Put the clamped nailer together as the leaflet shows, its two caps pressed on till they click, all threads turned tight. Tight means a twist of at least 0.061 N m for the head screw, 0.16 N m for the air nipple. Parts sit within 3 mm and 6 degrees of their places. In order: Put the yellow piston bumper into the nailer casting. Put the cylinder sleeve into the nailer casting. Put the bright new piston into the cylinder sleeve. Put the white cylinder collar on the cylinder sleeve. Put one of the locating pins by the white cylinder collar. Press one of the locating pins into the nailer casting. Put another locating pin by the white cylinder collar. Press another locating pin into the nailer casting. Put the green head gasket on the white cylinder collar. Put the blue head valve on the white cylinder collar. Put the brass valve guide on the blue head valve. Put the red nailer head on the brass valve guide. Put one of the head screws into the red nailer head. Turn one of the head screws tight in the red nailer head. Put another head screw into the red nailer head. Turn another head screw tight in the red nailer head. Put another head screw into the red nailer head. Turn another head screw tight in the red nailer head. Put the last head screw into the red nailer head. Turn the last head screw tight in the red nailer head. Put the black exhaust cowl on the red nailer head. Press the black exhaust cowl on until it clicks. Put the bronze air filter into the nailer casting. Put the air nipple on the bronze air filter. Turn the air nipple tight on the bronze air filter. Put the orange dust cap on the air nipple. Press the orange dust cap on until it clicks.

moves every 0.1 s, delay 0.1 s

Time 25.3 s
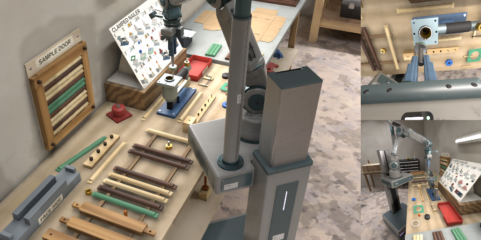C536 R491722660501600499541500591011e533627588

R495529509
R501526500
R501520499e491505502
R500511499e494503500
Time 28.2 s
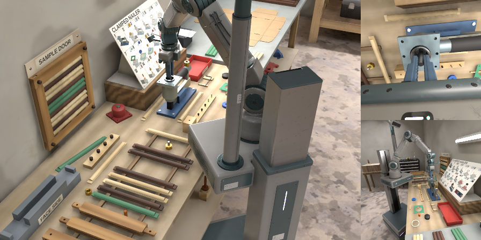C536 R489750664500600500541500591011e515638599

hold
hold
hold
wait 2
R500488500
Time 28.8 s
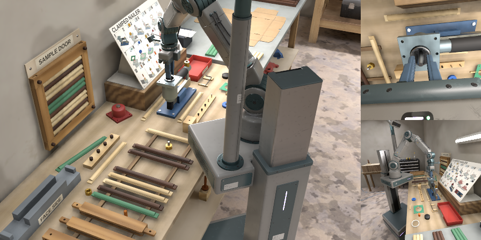C536 R489750664500600500541500591022e515638599

R503477502500500500530e508493492
R516474512
R530480524500500500533
R540491532
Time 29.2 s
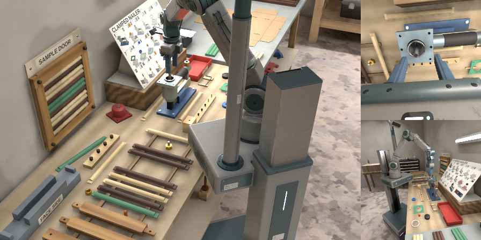C536 R492742667500600500541500591066e519636598

R543501533
R543509533e505506526
R543513533e503509528
R542517533e503512530
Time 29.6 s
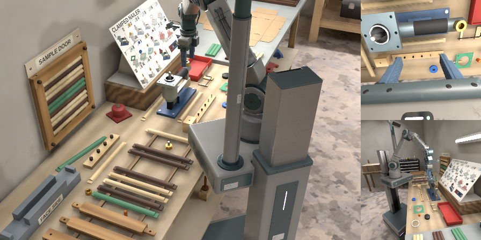C536 R512743683500600500541500591072e523637610

R541519532e505513532
R541520531e506515533
R541520532
R540520532
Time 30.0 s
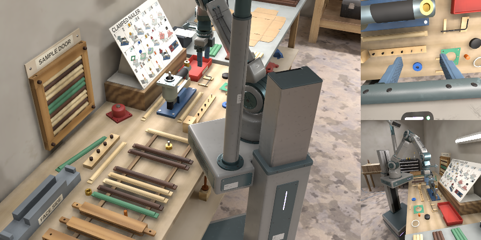C536 R527750695500600500541500591072e525642620

R540520532
R540521531
R541521531e515522534
R541520531e516524533
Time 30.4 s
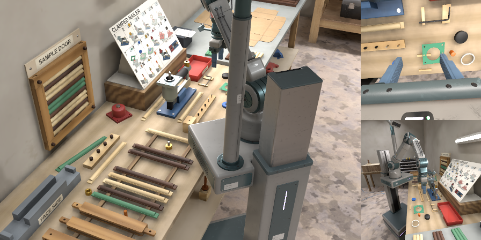C536 R544759708500600500541500591072e531650635

R541520531e519526532
R541521531e522527531
R540521531e524529531
R540520532e526530529
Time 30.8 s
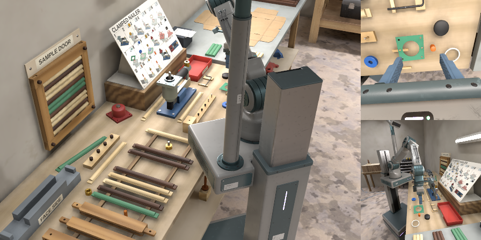C536 R561768721500600499541500591072e538661649

R540521532e527533527
R539525530e528536526
R535529527e527538523
R524529519
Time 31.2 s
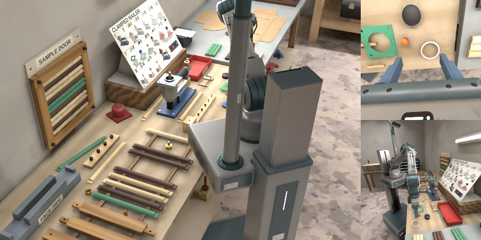C536 R578778734500600499541501591072e550675661

R513527510
R504516504
R501506501
hold
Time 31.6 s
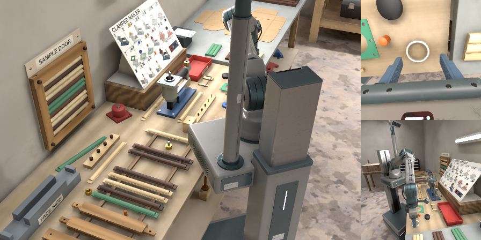C536 R583787739500600500541500591072e556686666

hold
hold
hold
R497510498
R495520497500500500494
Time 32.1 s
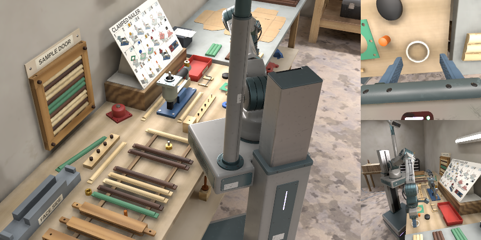C536 R583787739500600500541500591072e556686666

R495524497
R498518499
R500510499
hold
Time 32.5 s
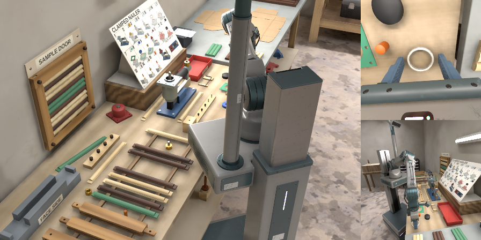C536 R581795738500600500541500591066e556690668

R500502500
hold
R500502500500500500494
hold
R500502500500500500494
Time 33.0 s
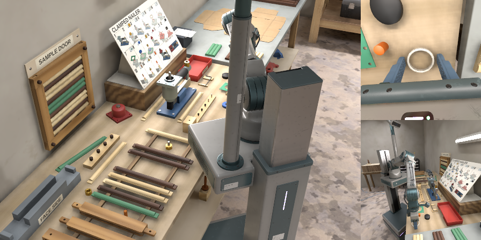C536 R581795738500600500541500591061e556690668

hold
R500502500500500500494
hold
R500502500500500500494
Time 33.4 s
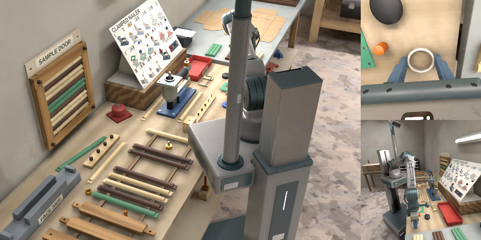C536 R581795738500600500541500591052e556690668

hold
R500502500500500500494
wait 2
R500486500
R498470499
R491457493e488469488
R482457485e480464483
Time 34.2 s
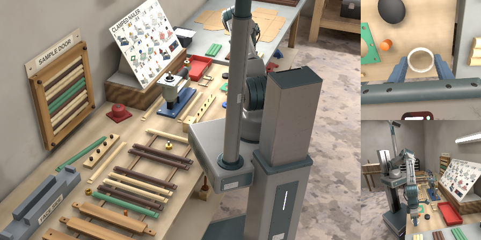C536 R580788737500600500541500591052e555686666

R472462478
R464469472
R460475468
R458478467
